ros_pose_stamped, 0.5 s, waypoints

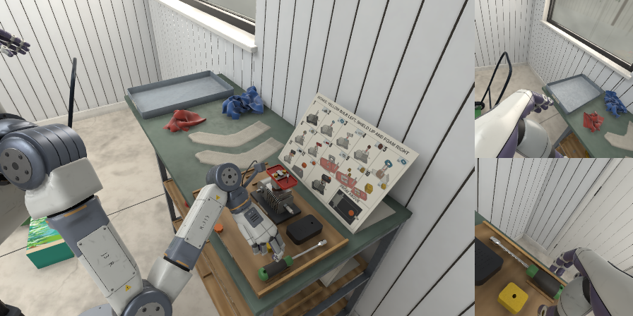R 222 -603 89, 6 -16 -99, -60 -80 9, 57, tips 15 11 124, 24 82 125, 6 83 125, -10 40 66, -21 40 59. L 517 273 438, 25 -72 -64, -91 -41 10, 96, tips 15 12 123, 21 -106 124, 4 -106 125, -13 -107 122, -28 -104 102. Camera -219 -630 739, 75 18 -63, 23 -97 0
right_pose: {position: {x: 0.2220, y: -0.6029, z: 0.0894}, orientation: {x: 0.947, y: -0.311, z: 0.055, w: 0.066}}
right_gripper: {position: 0.0565}
right_thumb: {thumb_x: 0.0154, thumb_y: 0.0112, thumb_z: 0.1244}
right_index: {index_x: 0.0235, index_y: 0.0825, index_z: 0.1255}
right_middle: {middle_x: 0.0061, middle_y: 0.0830, middle_z: 0.1250}
right_ring: {ring_x: -0.0100, ring_y: 0.0400, ring_z: 0.0661}
right_little: {little_x: -0.0211, little_y: 0.0396, little_z: 0.0595}
left_pose: {position: {x: 0.5168, y: 0.2726, z: 0.4375}, orientation: {x: 0.773, y: -0.473, z: 0.328, w: 0.268}}
left_gripper: {position: 0.0960}
left_thumb: {thumb_x: 0.0150, thumb_y: 0.0120, thumb_z: 0.1231}
left_index: {index_x: 0.0211, index_y: -0.1056, index_z: 0.1242}
left_middle: {middle_x: 0.0040, middle_y: -0.1062, middle_z: 0.1253}
left_ring: {ring_x: -0.0126, ring_y: -0.1069, ring_z: 0.1215}
left_little: {little_x: -0.0281, little_y: -0.1044, little_z: 0.1022}

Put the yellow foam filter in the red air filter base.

right_pose: {position: {x: 0.2507, y: -0.6026, z: 0.0853}, orientation: {x: 0.997, y: -0.061, z: -0.052, w: -0.017}}
right_gripper: {position: 0.0566}
right_thumb: {thumb_x: 0.0154, thumb_y: 0.0110, thumb_z: 0.1244}
right_index: {index_x: 0.0235, index_y: 0.0827, index_z: 0.1255}
right_middle: {middle_x: 0.0061, middle_y: 0.0824, middle_z: 0.1249}
right_ring: {ring_x: -0.0100, ring_y: 0.0399, ring_z: 0.0659}
right_little: {little_x: -0.0208, little_y: 0.0396, little_z: 0.0596}
left_pose: {position: {x: 0.5180, y: 0.2726, z: 0.4370}, orientation: {x: 0.773, y: -0.472, z: 0.327, w: 0.268}}
